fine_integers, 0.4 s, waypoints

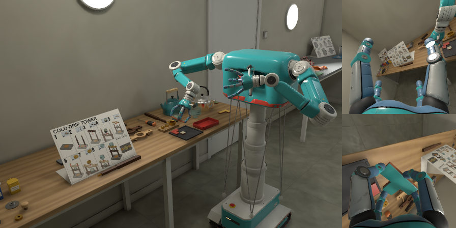R 422 -306 159, 60 -5 -80, 43 -82 37, 83, tips 0 -45 123, 20 0 123, 0 51 123, -46 0 123. L 423 61 447, 43 -89 -13, -90 -43 -1, 126, tips 0 73 123, 73 0 123, 0 -73 123, -73 0 123. Base. Camera 1671 931 864, -64 -68 -36, -71 70 -4
42193,-30566,15898,26595,8093,8597,8268,0,-4547,12275,1999,0,12271,0,5060,12303,-4612,0,12280,42250,6064,44683,16498,-10471,14508,12610,0,7272,12312,7279,0,12308,0,-7278,12309,-7279,0,12308,0,0,0

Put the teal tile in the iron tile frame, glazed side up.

42214,-30549,15912,26606,8096,8583,6782,0,-2818,12004,99,0,11371,0,2448,11936,-2057,0,11780,42285,6066,44658,16512,-10460,14498,12610,0,7274,12311,7282,0,12307,0,-7282,12307,-7282,0,12307,-5684,-1,-32
